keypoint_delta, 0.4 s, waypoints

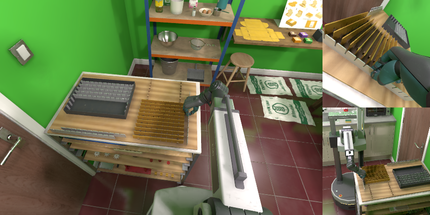R 161 743 508, 0 100 0, -99 0 13, 0, tips 15 42 122, 23 54 121, 6 54 123, -9 30 72, -17 31 63. Base. Head 10 53. Camera 1669, 0 80 60, 100 0 0

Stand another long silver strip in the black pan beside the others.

R505480500500500500500500500t502516493i499495498m499492497r500498494l501500495 B500499500
